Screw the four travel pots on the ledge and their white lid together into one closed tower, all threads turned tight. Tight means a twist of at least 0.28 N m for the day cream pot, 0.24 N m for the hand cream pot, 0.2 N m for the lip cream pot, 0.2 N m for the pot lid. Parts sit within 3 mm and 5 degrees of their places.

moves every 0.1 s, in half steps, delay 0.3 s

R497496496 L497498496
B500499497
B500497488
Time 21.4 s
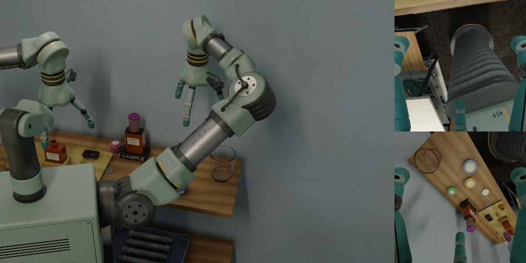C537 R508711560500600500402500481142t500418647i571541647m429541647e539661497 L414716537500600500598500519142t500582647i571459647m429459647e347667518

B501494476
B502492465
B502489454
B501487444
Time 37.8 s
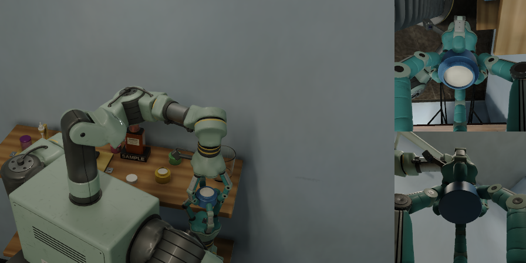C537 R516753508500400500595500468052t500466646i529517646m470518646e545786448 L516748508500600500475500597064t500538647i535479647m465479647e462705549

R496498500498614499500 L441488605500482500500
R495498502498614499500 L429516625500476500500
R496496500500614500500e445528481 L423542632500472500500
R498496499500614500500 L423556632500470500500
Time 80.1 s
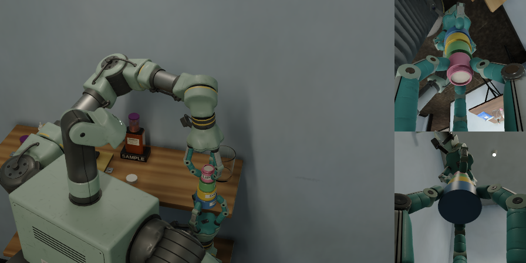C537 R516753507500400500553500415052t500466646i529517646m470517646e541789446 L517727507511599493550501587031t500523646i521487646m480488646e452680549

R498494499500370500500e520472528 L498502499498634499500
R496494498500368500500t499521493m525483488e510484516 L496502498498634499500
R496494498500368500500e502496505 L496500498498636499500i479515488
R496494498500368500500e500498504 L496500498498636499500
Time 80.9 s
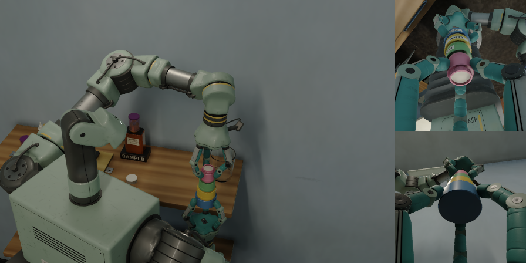C537 R516753507500400500586500551052t500466646i530516646m471517646e549781454 L516727507492599488587501451031t500524646i520487645m480489646e457674543

R498494499500368500500e501498503 L495500497500636500500
R498494499498368499500e503496504 L495502497500634500500
R496494500498368499500t499521493m523483489e503496504 L495500497500634500500
R496494500498372499500e501496503 L495500497500628500500
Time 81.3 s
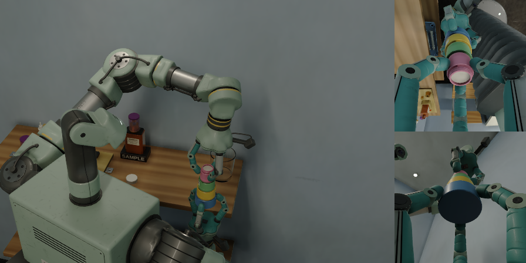C537 R516753507500400500525500597052t500466646i530516646m470517646e549781454 L516727508486599497528501404031t500524646i521487645m480489646e460670538

R496494500500382500500e502496505 L495502497500618500500
R496494498500402500500t499521493i478488490m524482488 L495500497500600500500
R498494499500424500500 L495500497500578500500
R498494499498450499500 L496500498500554500500i480516488
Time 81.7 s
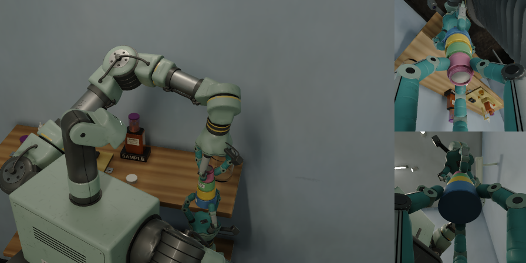C537 R516753507500400500451500587052t500466646i530516646m470517646e549781454 L516727508488599507453501412031t500524646i520487645m480489646e460666535

R498494499498472499500t499521493i477489491m522481489 Li482517488m526512486
hold
Li485519489m528510486
Rt499521493i476491491m521479489
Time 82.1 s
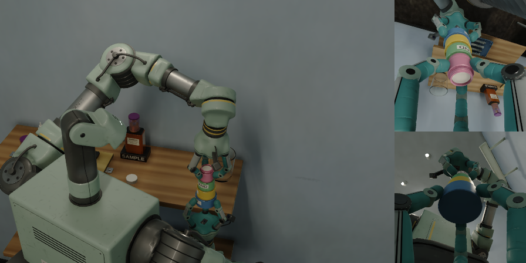C537 R516753507500400499415500553052t500466646i531515646m472518646e550779456 L516727508493599512417501445031t500524646i518486645m478491647e458665535

hold
R496496500500500500500 Lt499485494i486512492m521508490
R496496500500508500500 L496498498500498500500t500495498i496505498m508503497
R496494498500516500500i475492491m520479489 L496498498500494500500t500501500i501500500m499500500
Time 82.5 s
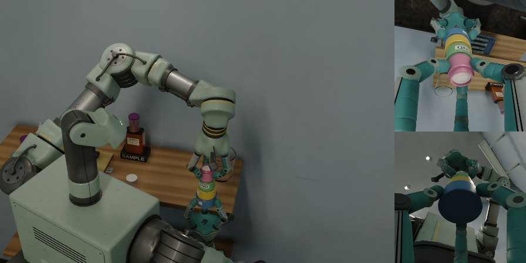C537 R516753507500400500413500549052t500466646i531514646m472518646e551779456 L516727507494599512414501449031t500524646i518486645m477491647e458665535

R496494498500520500500 L496496498500490500500t500502500i502500500m499499500
R498494499500526500500 L496496498500488500500t500503500i503499500m498498500
R498496499500542500500t499521493i478488491m523483489 L496492498500478500500t500504500i504499500m498498500
R496496498500566500500 L498486499500472500500t500513500i512495501m490492499
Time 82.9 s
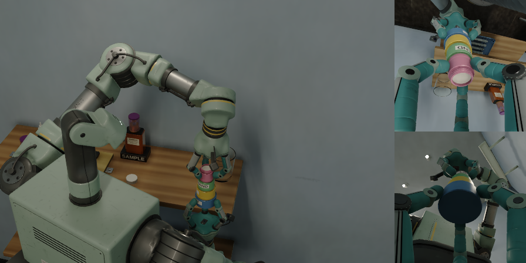C537 R516753507500400500416500554052t500466646i529517646m470516646e551779456 L516727507493599512415500447035t500525646i518485645m475490647e458665534

R496498498500598500500t499521493i480486491 L498474499500476500500t500510500i511496501m492493499
R496496498500622500500 L496460500501484498500i509498501
R496498500500638500500t499521493i480485491m525485489 L484442510501482498500m499497500
R496496500498644499500 L469434527499472497500
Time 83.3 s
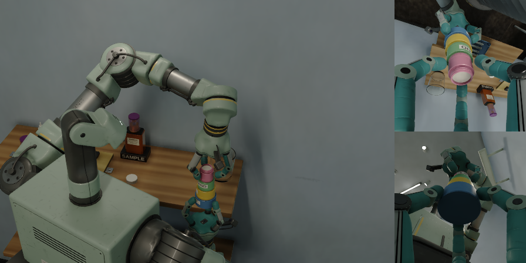C537 R516752507500400500435500576052t500466646i527518646m468515646e549781454 L516726507491599511423500436051t500535646i526482646m470485647e459664534

R497498501498646499500 L445456553498454499500
R497498501498646499500 L422488575497440496500i501500500
R497498501500646500500t499521493i480485491m526485489 L409524589497430496500e413532589
R497498501500646500500 L407544592497426496500
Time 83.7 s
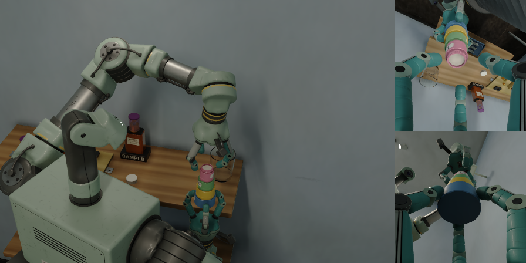C537 R516752507500400500509500600052t500466646i528517646m468515646e543788447 L514717510491599510432501427059t500538646i532481646m467481646e456660533

R498498499500648500500 L409558589497424496500
R499498497500646500500 L413566584499424497500
R499496497500644500500 L416570579500426496500
R499496497500642500500e425522494 L420572576500428496500
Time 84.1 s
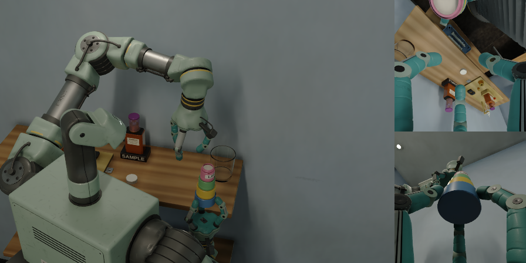C537 R516752508500400500582500557052t500466646i528517646m469516646e532795441 L499721525491599504467501406060t500538646i533481646m467481646e441663546

R498496499500642500500t499521493i481485491m526485489e452512498 L422576575500428496500
R498498499498640499500e479504501 L423578574502428496500
R499498497500640500500e495500502 L427582571502428496500
R499498497500640500500e501500503 L429584567502428496500
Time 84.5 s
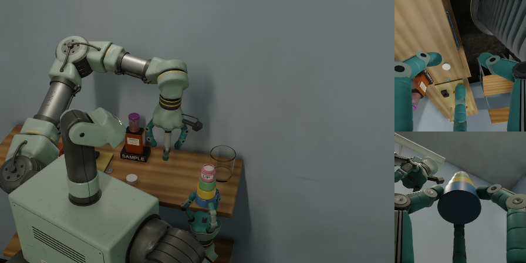C537 R516752508500400500597500476052t500466646i528517646m469516646e519800438 L485733538493600499510500400060t500538646i533481646m467481646e424673558

R499496497500640500500e500500504 L431588566502428496500
R499496497500640500500e503500504 L432590565504428497500
R499496497501640498500e504498504 L437594560504428497500
R499496497501640498500e503498504 L440598557504428497500
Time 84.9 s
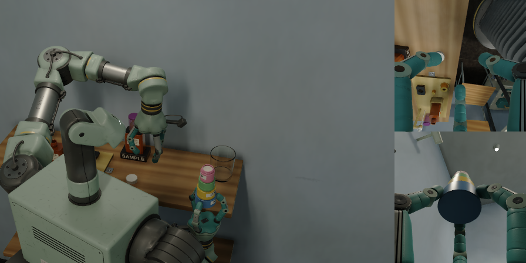C537 R516753508500400500548500412052t500465646i530516646m470517646e516801438 L473748551496600497550500414060t500538646i533481646m467481646e408684565

R499496497500640500500e503498504 L446596549504428497500
R502498496500640500500e500498504 L455594540505428498500
R500498496500632500500e500500504 L469584527505434498500
R502498496500612500500e498500504 L481568515504444500500
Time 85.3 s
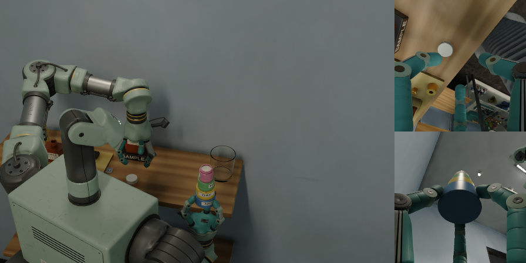C537 R516752508500400500469500405052t500465646i530516646m470517646e516801438 L462764562499600497582500442060t500538646i533481646m467481646e395697568

R502496496500580500500e500500504 L490546506503460499500
R502496496500546500500 L497524501503478499500
hold
hold
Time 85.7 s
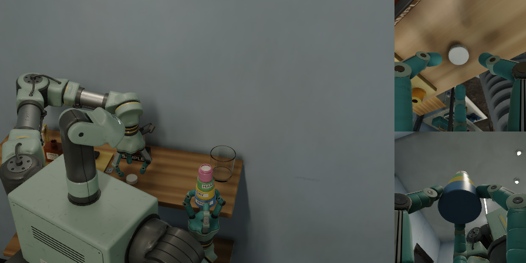C537 R516753508500400500413500450052t500465646i530516646m470517646e516801438 L457779567500600499597500476060t500538646i533481646m467481646e388708568

hold
hold
hold
hold
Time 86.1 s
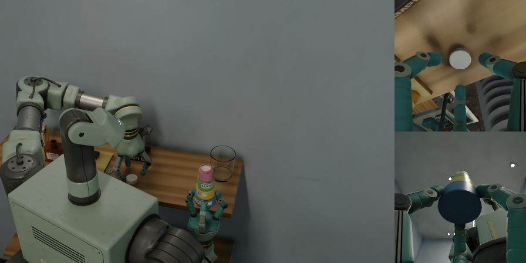C537 R516753508500400500407500463052t500465646i530516646m470517646e515801437 L456781567500600500598500482060t500538646i533481646m467481646e387710568

R502498496
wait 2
R502498496 L501510498t500496500i496502500m504502500
L501524498
L501534498t500496500i496502500m504502500
L502534496t500496500i496502500m504502500
L502528496i496502500m504502500
L500518496t500496500i496502500m504502500
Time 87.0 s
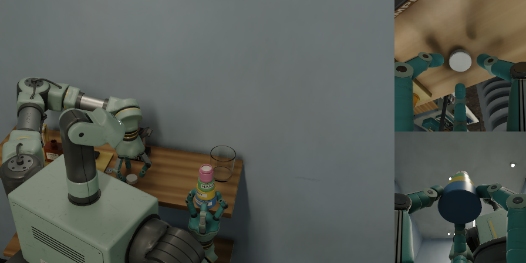C537 R516753508500400500407500463052t500465646i530516646m470517646e516801437 L457783567500600500598500482053t500534646i530483646m470482646e387711568

L499510497t500497500i496502500m504503500
Lt500497500i496502500m504503500
Lt500497500i496502500m504502500
L501496498t500497500i496503500m504502500
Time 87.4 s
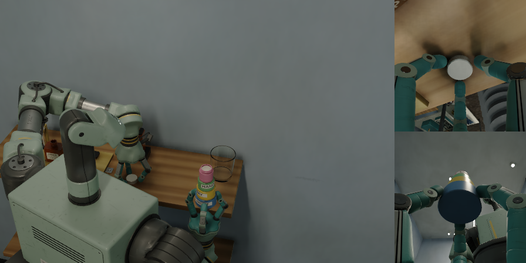C537 R516753508500400500407500463052t500465646i530516646m470517646e516801437 L457788567500600500598500482043t500530646i525485646m474485646e388715568

L501492498t500497500i496503500m504502500
L502484496t500501500i501500500m501501500
L502466496t500498499i496502498m504502498
L503444495500496500500t500494498i492505496m508505496
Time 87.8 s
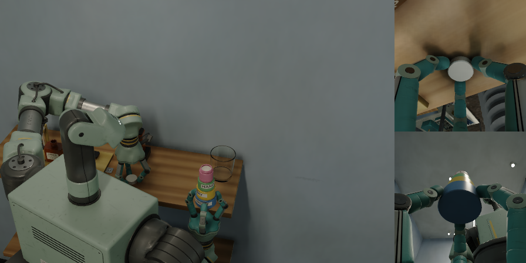C537 R516753508500400500407500463052t500465646i530516646m470517646e516801437 L457789567500600500598500482035t500527646i522487647m478487647e388715568

L508412488500478500500t500491497i488507495m510506495
L517382479500456500500t500493498i491505497m507504497
L535364461499426502500t500495498i493503497m505503498
L552358445499400502500
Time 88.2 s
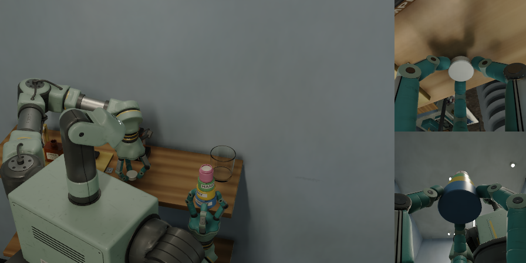C537 R516753508500400500407500463052t500465646i530516646m470517646e516801437 L457783567500600500599500484033t500526646i521488646m480488646e387712568

L565362432499384502500t500494498i493504497m506504498
L575368421500378500500i492505497m508505497
L580378415500376500500t500493498i491506497m509505497
L586384409500376500500t500492497i491506496m510506496
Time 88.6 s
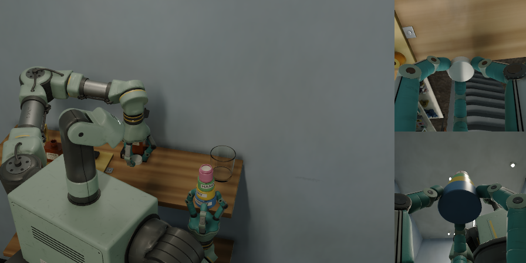C537 R516753508500400500407500463052t500465646i530516646m470517646e516801437 L463761561500600500596500528033t500526646i520488646m479488646e392703568

L588390403499376502500m509505496
L592396401499376502500
Rt499521492i479487491 L595404398500376500500
L599410395500374500500e639464451
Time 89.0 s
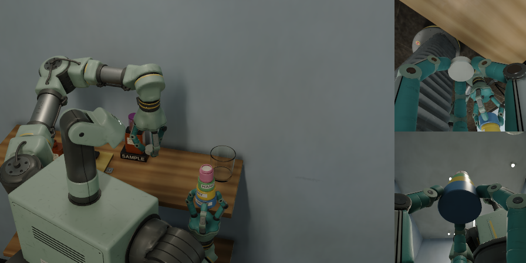C537 R516753508500400500407500463052t500465646i530516646m470517646e516801437 L477740547500600500553500585032t500526646i520488646m480489646e408693568

L601416392500374500500
L602422390498374499500
L601436392500376500500
L595454398501380498500
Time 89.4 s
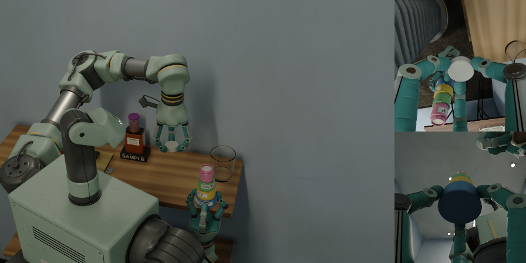C537 R516753507500400500407500462052t500466646i529516646m470517646e515801437 L494724530500600500483500599032t500526646i520488646m480488646e431685561

L574482418500396500500
L551506443501418498500
L526512470499450497500
L508508488
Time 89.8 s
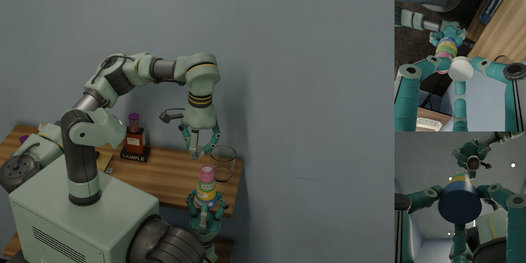C537 R516753507500400500407500463052t500466646i529516646m470517646e515801437 L511714513499600500422500563032t500526646i520488646m480488646e453680548

hold
L496500498500498500500
L496498498i491506496m508506496
hold
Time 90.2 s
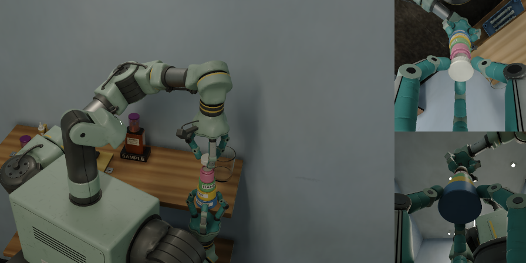C537 R517753507500400500407500463052t500466646i529516646m470517646e515801437 L516716507500600500408500538032t500526646i520488646m480488646e462682543

L496504498
L496518500
L494530499
L496532500
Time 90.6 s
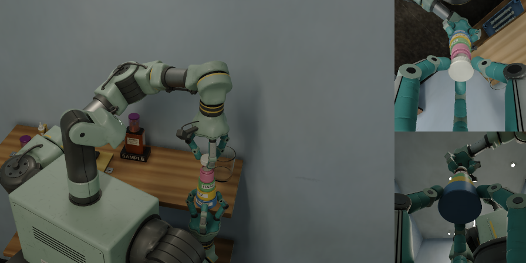C537 R516753507500400500407500463052t500466646i529516646m470517646e515801437 L516716507500600500407500538032t500526646i520488646m480489646e462682543

L496528498
L498520499
R498496499500486500500 L496514498500514500500e502518505
R498496499500460500500 L496506498500538500500e498508504
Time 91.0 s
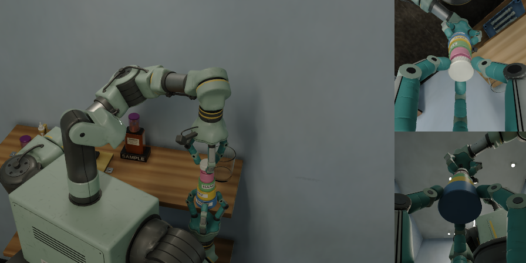C537 R516753507500400500407500463052t500466646i529516646m470517646e516801437 L516721507500600500407500538032t500526646i520488646m480489646e462686544

R498494499502428501500 L496504498500570500500
R498494499502400501500e565480512 L499502497500600500500
R498492499502382501500 L499502497500620500500
R499492497500372500500 L499502497500630500500
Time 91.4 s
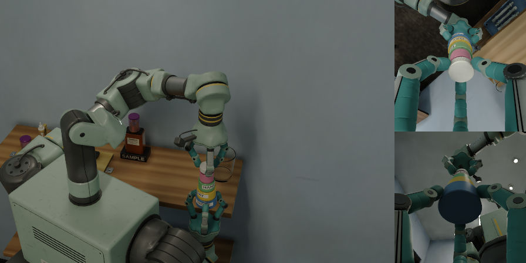C537 R516753507500400500413499451052t500466646i530516646m470517646e517801437 L516723507500600500413500549032t500526646i520488646m479489645e462688545

R499494497501370498500e575466524 L498502499500634500500
R496494498501368498500 L496502498500634500500
R498494499500368500500 L498502499500634500500
R496492498500368500500e560458537 L498502499500634500500i492507497m509505497e492484498
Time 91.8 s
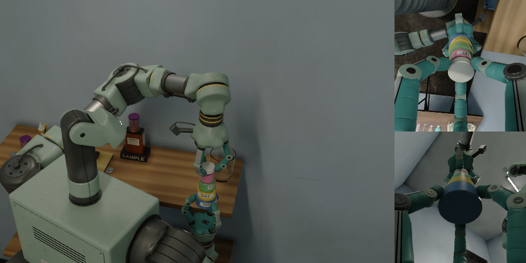C537 R517753507501400500464499407052t500466646i530516646m470517646e528797439 L516723507500600500463500593032t500526646i520488646m479489645e461684545

R498492499502368501500e556456539 L498502499500634500500
R498492499503368499500e552454544 L496502498498634499500
R498494499503370499500e545456545 L496502500500634500500
R498492499501370498500 L496502500500634500500
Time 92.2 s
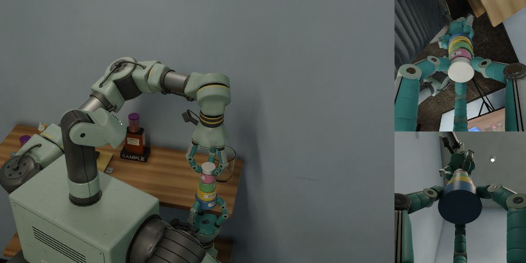C537 R516753507500400501540499408052t500466646i530516646m470517646e539791444 L517723507500600500539500592032t500526645i520488646m479489646e459680544

R496492498500370500500 L496502500500636500500
R496492498500368500500e519474525 L496502500500636500500
R498492499500368500500t499521493i479488492m524482489e508486515 L496502500500634500500
R498494499500368500500e501494507 L496502500500634500500
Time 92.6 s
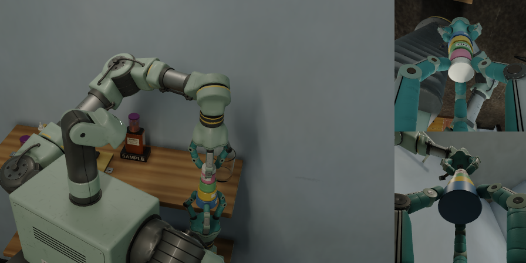C537 R517753507500400500593500462052t500466646i530516646m470517646e547784450 L517723507500600500592500539032t500526645i520488646m479489646e458677543

R497494501500368500500e499498506 L494502499500634500500i492508496
R496494500500368500500e498500504 L496502500498634499500
R496494500500368500500e500500504 L496504500498634499500
R496492498500368500500e502498505 L496502498500634500500
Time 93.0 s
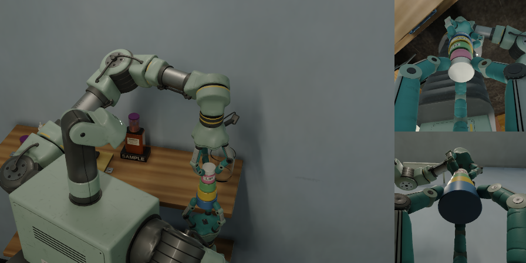C537 R517753507500400500592500538052t500466646i530516646m470517646e550781453 L517723507500600501593500463032t500526645i520488646m479489646e457673542

R498492499499368502500e502496505 L495502497500636500500
R498492499499366502500e501498503 L495502497500636500500
R498494499498372499500e501498503 L495504497500630500500
R497494501498384499500e502496505 L495504497500618500500
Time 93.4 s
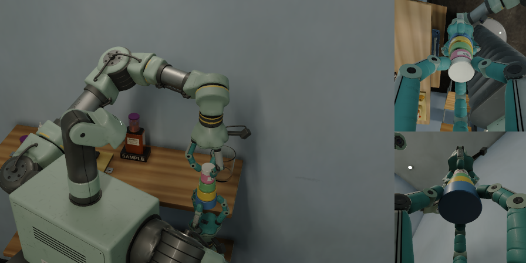C537 R516753507500400500539499592052t500466646i530516646m470517646e549781453 L516724508500600500540500408032t500526645i521489646m480489646e456671542

R497494501498402499500e502496505 L496504498500600500500
R497492501499424502500e501498503 L496502498500578500500
R498492499499448502500e501500503 L496502498500552500500
L496502498500528500500
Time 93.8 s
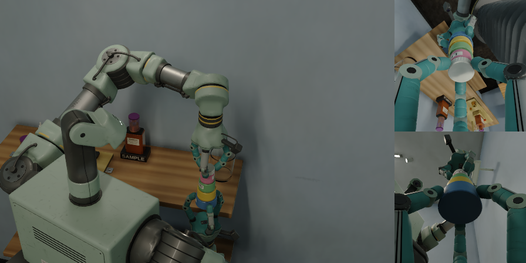C537 R517753507500400500469500595052t500466646i530516646m470517646e549781453 L516724508500600500469500405032t500526645i520489646m480489646e455670542

Rt499521493m523483489
hold
hold
R496494500500470500500e504492506 L495502497500532500500t500490497i489508495m511506496
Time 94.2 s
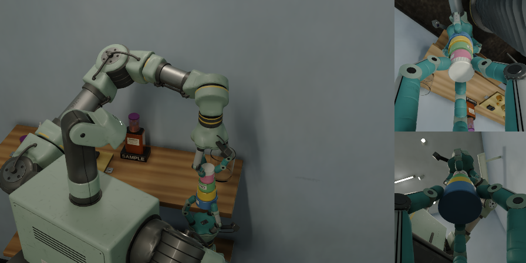C537 R517753507500400500443499582052t500466646i530516646m470517646e549781453 L516724508501600500443500418032t500526645i520489646m480489646e455669541

R496494500500442500500e505488512 L495502497500560500500t500484494i482512490m519510491
R496492500500426500500 L495502497500574500500t500482492i479514487m521512488
R497492501498434499500 L495502497500568500500t500482492m522512488
R498494499498454499500 L496502498500546500500i481516488m523510488
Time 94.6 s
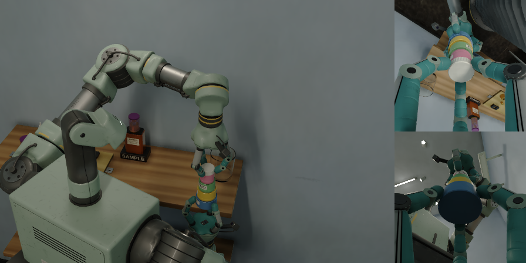C537 R517753507500400500436499577052t500466646i530516646m470517646e549781453 L516724508501600500436500423032t500526646i520489646m480489646e455669541

R498494499 Li483517489m525508488
Rt499521493i477491491m521481489
Li485518490m526506488
hold
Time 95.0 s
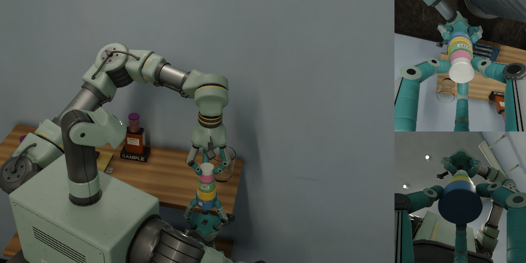C537 R516753507500400500413500550052t500466646i531514646m472518645e551779456 L516724508501600500414500449031t500525645i517486645m478492646e454668541

Rt499521493i476491491m520480490
R496494498500494500500 L495502497500508500500i484519490m526506488
R496494498500486500500 L495502497500516500500
R496494498500484500500 L496502498500518500500
R497492501500488500500i475492491m519480490 L496500498499514502500i484519489m527505488
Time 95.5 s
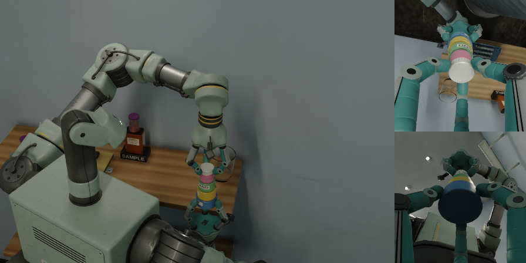C537 R517753507500400500413500549052t500466646i531515646m472518645e551778456 L516724508501600500413501451031t500525645i518487645m478492646e454668541

hold
hold
R498494499 L496502498500504500500
Ri475493491m519478490
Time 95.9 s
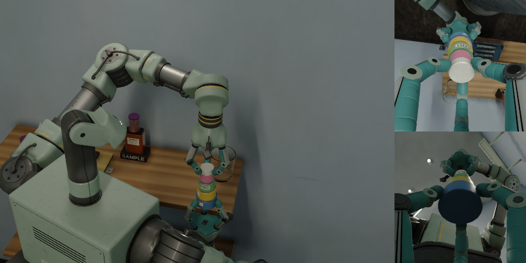C537 R516753507500400500410500543052t500466646i531514646m472518645e551778456 L516724508500600500410500457031t500525645i518488645m478491646e454668541

Rt500516495i482493494m516487494 L495502497500502500500i486519489m528505487
R496494498500504500500t500506499i493498499m505494499 L495502497500494500500
R496496498500508500500t500499500i501500500m499500500 L495500497500486500500
R496496498500508500500t500498500i501501500m497500500 L496500498500480500500
Rt500497500i501503500m496500500 L496498498500476500500
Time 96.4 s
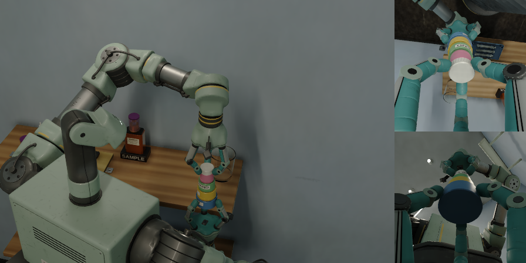C537 R517753507500400500410500543053t500466646i532514646m472519645e551778457 L516724508500600500410500457031t500525645i518488645m479490646e454668541

R498498499t500496500i502503500m496500500 L496492498500464500500i478514488m518510490
Rt500488500i510509500m489504501 L496484498500454500500i473510487m512513492
Rt500486500i513511500m487506501 L496468498500462500500t500482492i472509487m510514493
Ri509508500 L496450500500478500500i470509486
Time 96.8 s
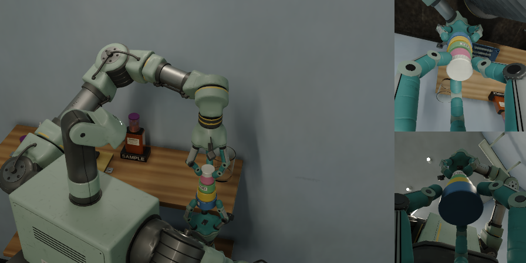C537 R517753507500400500412500547059t500463646i534515646m469520646e551778456 L516725507500600500416500446032t500525645i527494646m489485644e454668541

Rm494503500 L493424514500488500500i472511486m513514491
Rm497501500 L488410534500492500500t500484493i477510489m513512492
L479440574500488500500t500483493i477512488m517513490
R496498500 L471490608500486500500t500482492i477513487m519513489
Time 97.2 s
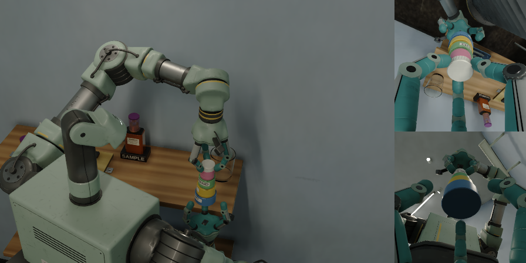C537 R517753507500400500412500547086t500449646i545525647m457526647e551778456 L516719508500600500428500430031t500525645i523490646m483487646e454666540

L466544626500484500500e452544565
L469578625500484500500
L473602614500484500500
L477614600500484500500
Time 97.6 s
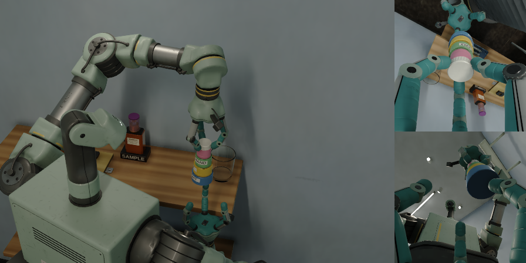C537 R517753507500400500412500547088t500448646i546526646m455526647e551778456 L513712520500600500433500425031t500525645i522490646m482488646e447661540

L481624589503482499500i476512487m518514489
L483630579503482499500
L488630565503482499500
L491622554500484500500
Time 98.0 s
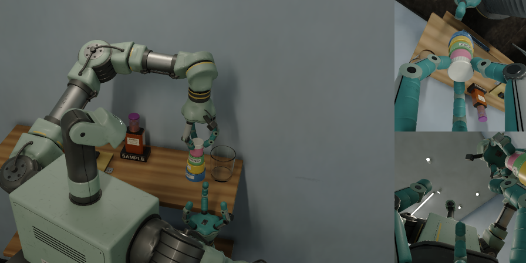C537 R516753508500400500412500547088t500448646i546526646m455526647e551778456 L509729540500600499441499419031t500525645i522490646m482488646e440672552

L496600536500486500500
L497576523500490500500
L498546508
L499526502501496498500
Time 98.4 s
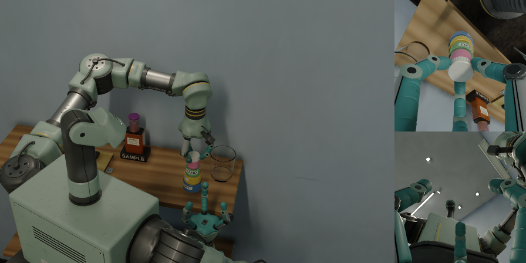C537 R516753507500400500412500547088t500448646i546526646m455526647e551778456 L507751552500600500450500414031t500525645i521489646m481488646e437686560

L498514499
L498508499
L498504499500500500500
hold
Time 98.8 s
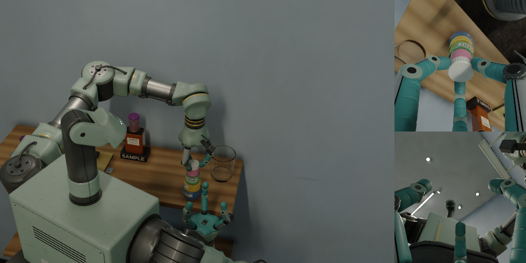C537 R516753507500400500412500547088t500448646i546526646m455526647e551778456 L507760554500600500453500412031t500525645i521489646m481488646e437693562

hold
hold
Li477512487m519514489
R497498501
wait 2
